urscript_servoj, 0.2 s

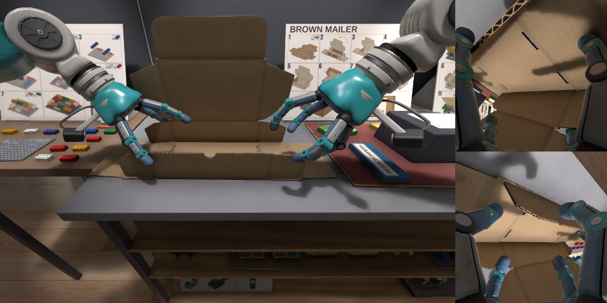R joints 60 60 -67 116 83 -50 -14, 419 -124 84, 12 55 -82, 15 81 57, 81, tips 0 -47 123, 47 0 123, 0 47 123, -47 0 123. L joints 44 46 -43 97 87 -69 -43, 467 144 56, 2 -60 -80, -5 80 -60, 126, tips 0 69 124, 77 0 121, 0 -74 123, -76 0 121. Torso joints 432. Base. Head 0 36. Camera 163 0 241, 81 0 -58, 0 -100 0
servoj([1.0398, 1.0398, -1.1760, 2.0287, 1.4475, -0.8741, -0.2507]) # right
rq_move(91) # right
set_thumb([0.000, -0.047, 0.123]) # right
set_index([0.047, 0.000, 0.123]) # right
set_middle([0.000, 0.047, 0.123]) # right
set_ring([-0.047, 0.000, 0.123]) # right
servoj([0.7595, 0.7988, -0.7431, 1.6888, 1.5154, -1.2101, -0.7568]) # left
rq_move(0) # left
set_thumb([0.000, 0.069, 0.124]) # left
set_index([0.077, 0.000, 0.121]) # left
set_middle([0.000, -0.074, 0.123]) # left
set_ring([-0.076, 0.000, 0.121]) # left
set_torso([0.432])
set_base([0.000, 0.000, 0.0000])
set_head([0.0012, 0.6200])

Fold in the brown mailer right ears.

servoj([1.0407, 1.0382, -1.1753, 2.0229, 1.4528, -0.8752, -0.2559]) # right
rq_move(90) # right
set_thumb([0.000, -0.048, 0.123]) # right
set_index([0.047, 0.000, 0.124]) # right
set_middle([0.000, 0.047, 0.124]) # right
set_ring([-0.047, 0.000, 0.124]) # right
servoj([0.7383, 0.7784, -0.7430, 1.6538, 1.5297, -1.1872, -0.8035]) # left
set_thumb([0.000, 0.074, 0.122]) # left
set_index([0.073, 0.000, 0.122]) # left
set_ring([-0.073, 0.000, 0.123]) # left
set_base([0.000, 0.000, -0.0001])
set_head([0.0022, 0.6189])
